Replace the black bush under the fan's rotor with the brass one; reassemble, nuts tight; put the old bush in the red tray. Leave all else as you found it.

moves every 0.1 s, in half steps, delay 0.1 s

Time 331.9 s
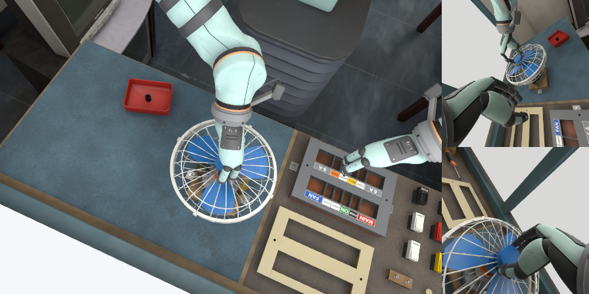C568 R519639295500600500494500400035t517510605i515558605m499556604e472557362 L578626294500600500596500527022t512478605i520443606m505443605e666559320

R500510503t498546481i502474489
R498512504t497546482
R498516504t496546482
R498522504
R498526504t500546482i504475491
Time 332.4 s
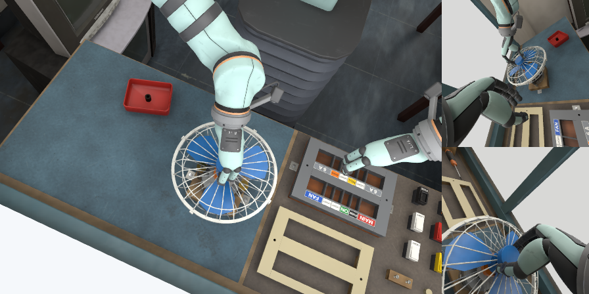C568 R519640295500600500495500400034t518510605i513558605m500556604e472559361 L578626294500600500596500527022t512478605i520443606m505443605e666559320

R497526502
hold
hold
hold
R502520503t498545483i501476491m503482491
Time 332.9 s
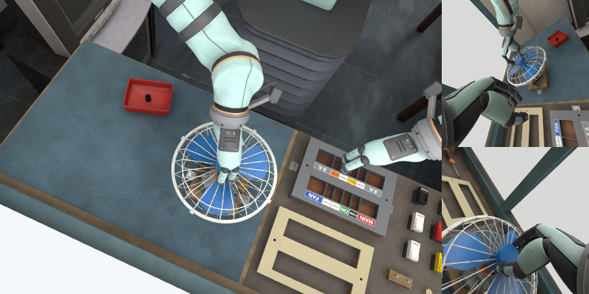C568 R518641295500600499494499400034t520510604i516558605m501555604e472559361 L577626294500600500596500527022t512478605i520443606m505443605e666559319

R502514503t497542485i501478492m503484492
R504506502t497540487m502484493
R505500504t496539488i501480493m500485493
R505494504t496539488e504490499
R505490504t496538489
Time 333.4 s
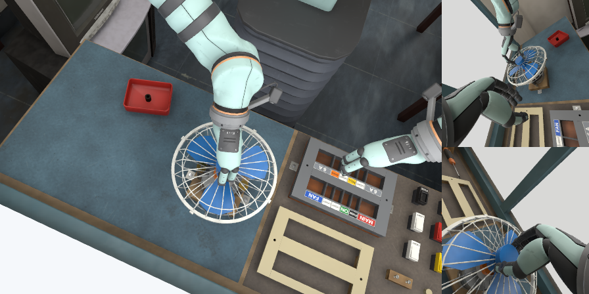C568 R518640295500600500494500400035t521509604i518557605m504555605e472559361 L577626294500600500596500527022t512478605i520443606m505443605e666559319

R505488504t496537489m501486493
Ri498481494m501486494
hold
hold
Rt497519497i500490497m500492497
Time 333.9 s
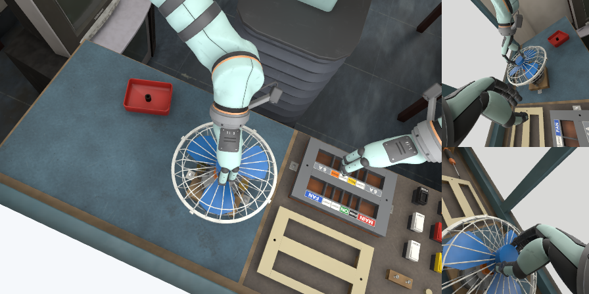C568 R518640295500600500494500400035t521509604i518558606m504556605e472557361 L577626294500600500596500527022t512478605i520443606m505443605e666559320

Rt500499500i501500500m500499500
Rt500499500i501501500m500501500
Rt500499500i500501500
R502494503t500499500i500502500m500502499
Rt500498500i500502500m500502499
Rt497496499i500509499m501510499
